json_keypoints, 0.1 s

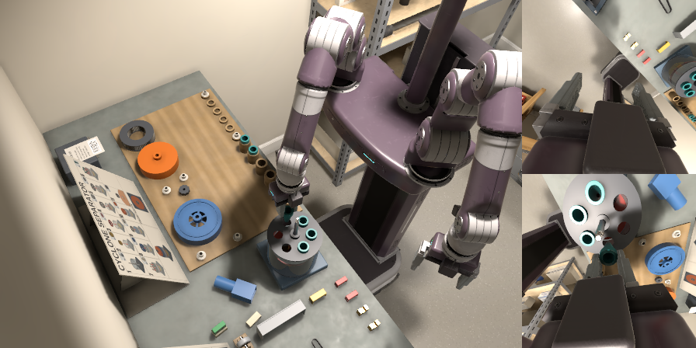R 394 44 219, 0 1 -100, 99 -12 0, 30. L 234 411 320, 0 1 -100, 53 -85 0, 94. Base. Camera 806 540 1313, -31 -47 -82, -85 53 1
{"right": {"points": [393.7, 43.4, 339.1, 369.1, 47.0, 219.0, 418.9, 41.0, 219.1]}, "left": {"points": [233.4, 410.7, 440.2, 264.0, 363.0, 320.1, 203.6, 459.7, 320.4]}, "base": [0.0, 0.0, 0.000]}

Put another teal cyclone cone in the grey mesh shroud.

{"right": {"points": [393.0, 42.8, 324.3, 383.4, 44.6, 204.3, 403.2, 42.2, 204.3]}, "left": {"points": [233.5, 410.6, 440.2, 264.1, 363.0, 320.0, 203.7, 459.7, 320.4]}}
